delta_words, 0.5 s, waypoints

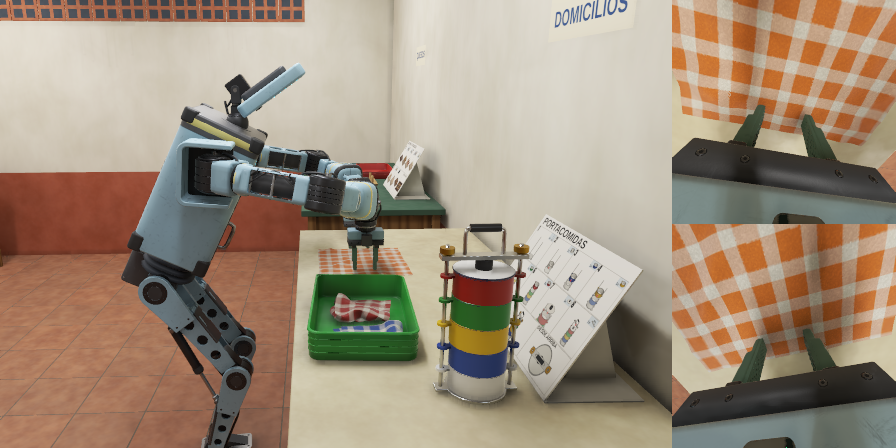R 91 556 1604, -1 100 0, 100 1 7, 52. L 82 553 1823, 1 100 0, -100 1 -6, 52. Base. Camera 580, 0 25 97, 100 0 0

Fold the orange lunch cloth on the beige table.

R right 2 down 12 tipaway 0 L left 2 down 13 B500500500
